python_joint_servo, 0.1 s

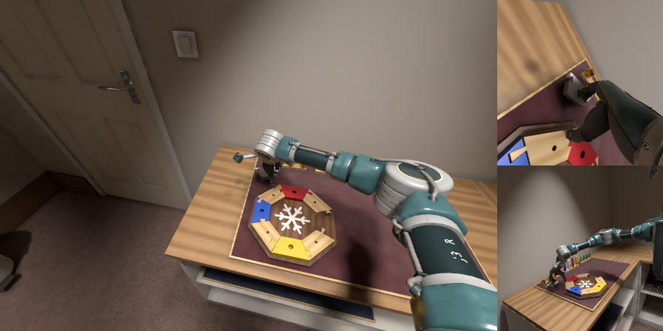R joints 79 23 -93 78 52 -74 51, 643 -60 58, -15 -26 -96, 98 9 -18, 74, tips 15 2 124, 23 92 126, 7 91 125, -10 41 66, -21 39 59. Torso joints 643. Base. Camera 136 2 608, 72 4 -70, 5 -100 0
arm.servo_j([1.381, 0.409, -1.623, 1.364, 0.905, -1.287, 0.894])
arm.gripper.move(0.074)
arm.move_thumb(0.015, 0.002, 0.124)
arm.move_index(0.023, 0.092, 0.126)
arm.move_middle(0.007, 0.091, 0.125)
arm.move_ring(-0.010, 0.041, 0.066)
arm.move_little(-0.021, 0.039, 0.059)
torso.move(0.643)
base.move(0.000, 0.000, 0.000)

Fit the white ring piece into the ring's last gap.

arm.servo_j([1.375, 0.416, -1.610, 1.358, 0.902, -1.259, 0.893])
arm.move_index(0.023, 0.091, 0.126)
arm.move_middle(0.007, 0.092, 0.125)
arm.move_ring(-0.010, 0.040, 0.066)
